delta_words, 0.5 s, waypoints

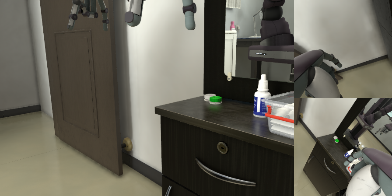R 24 -23 328, 0 100 0, 55 0 84, 82, tips 15 -25 137, 15 109 141, 6 35 80, -8 32 70, -22 32 63. L -161 -40 780, 0 100 0, -55 0 -84, 82, tips 15 25 137, 15 -109 141, 7 -35 80, -9 -32 70, -22 -32 63. Camera 789, -1 21 98, 100 4 0

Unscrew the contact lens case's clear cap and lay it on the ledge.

R right 0 tipaway 0 open 1t500500500i500500500m500500500r500500500l500500501 L down 132 open 1t500500500i500500500m500500500r500500500l500500501
